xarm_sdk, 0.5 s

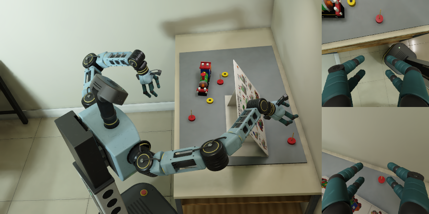R 723 -411 994, 76 -21 -61, -30 -95 -5, 52, tips 19 -34 131, 19 34 131, -19 34 131, -19 -34 131. L 382 170 968, 17 -20 -97, -77 -64 0, 46, tips 19 31 131, 19 -31 131, -19 -32 131, -19 32 131. Base. Camera -253 -981 2213, 34 60 -72, 79 -60 -13
right.set_servo_cartesian([722.8, -411.5, 994.4, -175.0, -52.0, -21.7])
right.set_gripper_position(393)
right.move_thumb(18.6, -33.9, 131.0)
right.move_index(18.6, 33.9, 130.8)
right.move_middle(-18.6, 33.9, 130.8)
right.move_ring(-18.6, -33.9, 130.8)
left.set_servo_cartesian([382.1, 170.1, 968.3, 179.9, -15.0, -50.1])
left.set_gripper_position(353)
left.move_thumb(18.6, 31.5, 131.3)
left.move_index(18.6, -31.1, 130.7)
left.move_middle(-18.6, -31.6, 131.1)
left.move_ring(-18.6, 31.7, 131.2)
base.move(0.0, 0.0, 0.0)

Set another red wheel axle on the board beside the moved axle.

right.set_servo_cartesian([753.1, -439.7, 881.3, -178.7, -50.7, -2.7])
right.set_gripper_position(390)
right.move_thumb(18.6, -33.6, 130.5)
right.move_index(18.6, 34.2, 130.8)
right.move_middle(-18.6, 34.2, 130.8)
right.move_ring(-18.6, -34.2, 130.8)
left.set_servo_cartesian([382.2, 170.1, 968.2, 179.9, -15.0, -50.0])
left.set_gripper_position(356)
left.move_thumb(18.6, 31.6, 131.0)
left.move_index(18.6, -31.4, 130.8)
left.move_middle(-18.6, -31.3, 131.1)
left.move_ring(-18.6, 31.4, 131.2)
